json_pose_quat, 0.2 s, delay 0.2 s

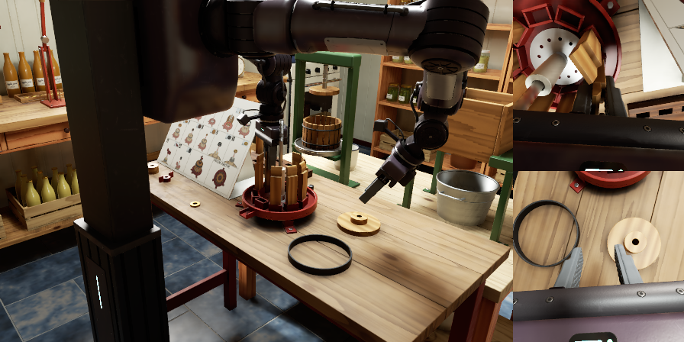R 371 -312 131, -15 54 -83, 97 26 0, 39. L 376 4 119, 0 0 -100, 38 93 0, 13. Base. Camera -487 -757 564, 67 64 -38, 69 -73 1
{"right": {"position": [0.371, -0.312, 0.131], "rotation": [0.232, -0.583, -0.758, -0.176], "gripper": 0.039}, "left": {"position": [0.376, 0.004, 0.119], "rotation": [0.001, 0.193, 0.981, 0.002], "gripper": 0.013}, "base": [0.000, 0.000, 0.000]}

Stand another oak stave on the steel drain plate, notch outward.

{"left": {"position": [0.378, 0.004, 0.119], "rotation": [0.003, 0.193, 0.981, 0.002], "gripper": 0.025}}
